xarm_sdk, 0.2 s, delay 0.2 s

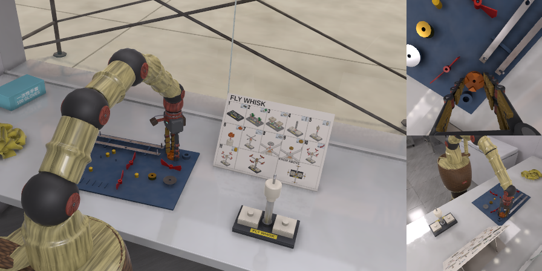R 775 29 30, 0 0 -100, 69 72 0, 49. Base. Camera -560 -587 1094, 78 29 -55, 37 -93 4
arm.set_servo_cartesian([774.6, 29.4, 30.1, -179.9, 0.2, 136.4])
arm.set_gripper_position(317)
base.move(0.0, 0.0, 0.0)

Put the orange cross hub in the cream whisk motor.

arm.set_servo_cartesian([774.5, 29.1, 43.9, -179.9, 0.2, 136.4])
arm.set_gripper_position(269)
base.move(0.0, -0.1, 0.0)
